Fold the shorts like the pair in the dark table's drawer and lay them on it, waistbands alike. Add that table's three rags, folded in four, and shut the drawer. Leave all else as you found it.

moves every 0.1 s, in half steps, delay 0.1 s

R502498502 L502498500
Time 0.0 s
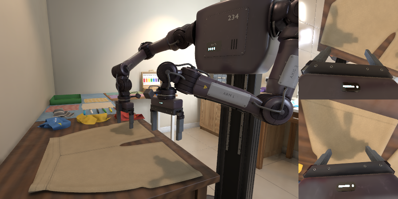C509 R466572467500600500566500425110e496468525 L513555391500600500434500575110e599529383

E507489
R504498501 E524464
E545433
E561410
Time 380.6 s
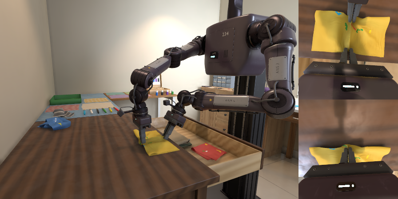C509 R492580430508600503461500592002e530482481 L517579440453586480461500592006e613527395

hold
R504504506
hold
hold
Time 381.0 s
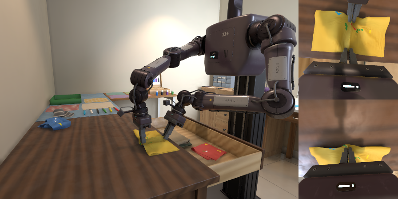C509 R492580430508600503462500592002e530482481 L517579440453586480461500592006e613527395

R506502507
hold
hold
hold
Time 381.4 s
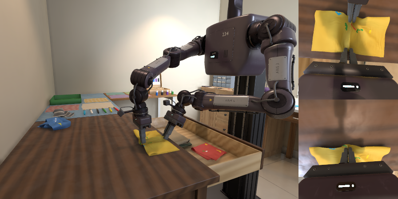C509 R492580430508600503461500592002e529481481 L517579440453586480461500592006e613527395

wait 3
R504504506
hold
hold
R504502506
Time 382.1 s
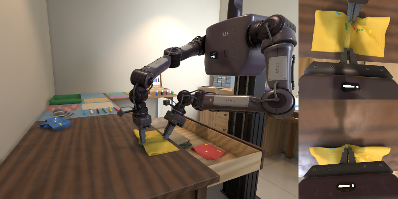C509 R492580430508600503462500592002e530482481 L517579440453586480461500592006e613527395

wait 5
R504504506
hold
hold
R504502506
hold
hold
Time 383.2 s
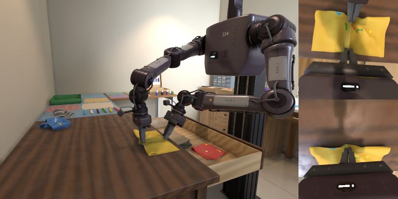C509 R492580430508600503461500592002e530482481 L517579440453586480461500592006e613527395

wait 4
R504500506 L502502501
R504496506500502500500 L502498501
R504490506 L502494501501502498490
R507484505500502500500e484484513 L504488502500504500500
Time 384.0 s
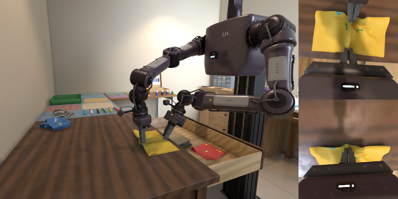C509 R492579430508600503462500593002e528481482 L517579439454587481462500592006e613528395

R507478505500504500500e484484513 L504480502500504500500
R504472506e485486509 L502476501500504500500
R502470505500502500500e487484510 L501474503
R502468505499502502500 L501470503501502498500
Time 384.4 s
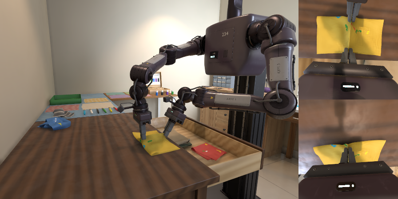C509 R492574431508600503464500593002e524476486 L517574439453587482464500593003e614528395

R503466503499502502500 L499466502
R501460503 L499462502499500497500
R501458503499500502500 L500460500499500497500
R501458503498500504500e485466511 L500458500501500498500
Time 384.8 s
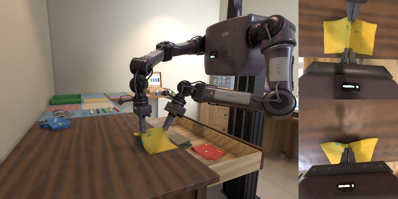C509 R492566430507600502465500594002e519471490 L517566439455588483465500594003e614528397

R501458503e491462507 L499458502501500498500
R499458502499500502500e495466502 L499458502502500496500
R499460502498500504500e494468504 L497460501
R499462502e497470503 L500464500499500497500
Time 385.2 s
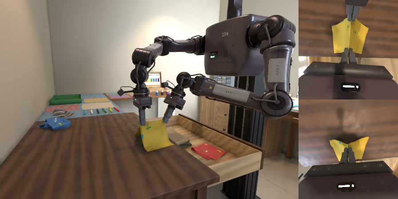C509 R491557430504600502465500594002e517463493 L516557439457589484465500594003e613529400

R499464502498500504500e498466504 L498464499499500497500
R499466502 L498464499
R498466499498500504500 L497466501501500498500
R498470499498500504500 L499472502
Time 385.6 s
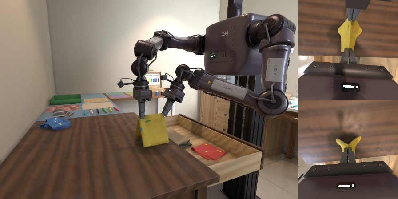C509 R490549430502600501465500594002e516456495 L516549439459590484465500594003e611529402

R499476502 L500476500501500498500
R501482503499500502500 L500482500
R502490501
hold
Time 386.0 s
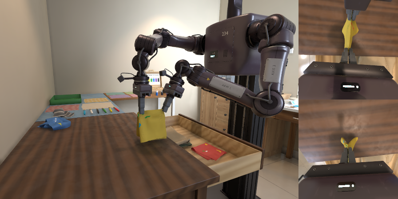C509 R490545430500600500465500594002e516454496 L515545439459590485465500594003e609529404

L502498501
hold
hold
hold
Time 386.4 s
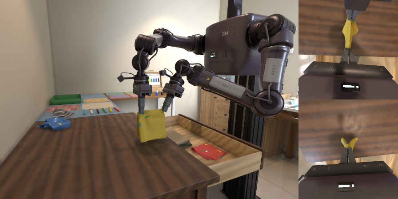C509 R490546430500600500465500594002e516454496 L515545439459590485465500594003e609529404

hold
hold
R502498501
hold
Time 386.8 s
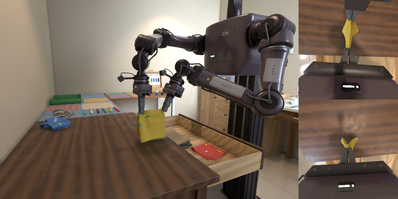C509 R490546430500600500465500594002e516454496 L515545439459590485465500594003e609529404

hold
hold
hold
hold
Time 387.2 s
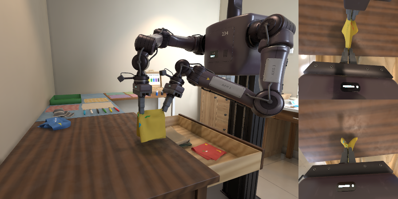C509 R490546430500600500465500594002e516454496 L515545439459590485465500594003e609529404

hold
hold
hold
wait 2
Le488500493
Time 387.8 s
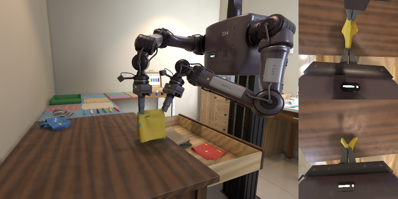C509 R490546430500600500465500594002e516454496 L515545439459590485465500594003e609529404

Le480494485
Le478490485
L501498503e479488487
Le479488487
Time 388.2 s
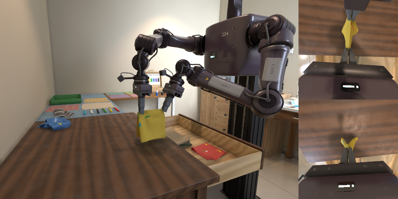C509 R490546430500600500465500594002e516454496 L515545439459590485465500594003e605527399

Le477488488
R501500503500502500500 L502500501498502499500e481490492
R500498504497508501500 L502500496498506499500e496498498
R500496506496512500500 L501500492496512500500
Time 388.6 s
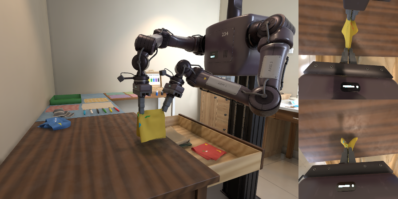C509 R490546430500600500466500594002e515454497 L515545439459590485466501594003e602525397

R501496509494516500500 L503500488493518501500
R499494508493522501500 L503500486493522501500
R499494508493526501500 L502500484493524501500
R499496508491526501500 L502500484491526501500
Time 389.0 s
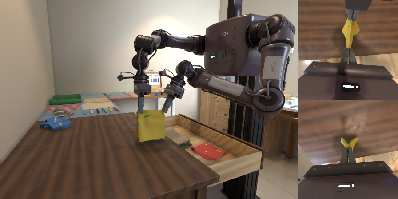C509 R489545431499600495480505598002e513455503 L515546435457589487480505598003e608528398

R498496506491526501500 L500500483490526503500
R498496504491526501500 L500500483490526503500
R500498504491526501500 L503498482491524501500
R500498504491526501500 L503498482490524498500
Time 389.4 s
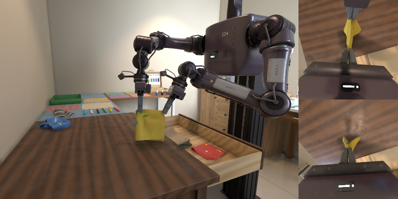C509 R488544432497599489500511599002e510457509 L515546431453588490500512599003e615531402

R503498503491526501500 L503498482490526498500
R506498502491526501500 L501498481490526498500
R509498506491526501500 L501498481491526496500
R510498506491526501500 L501498481491526496500
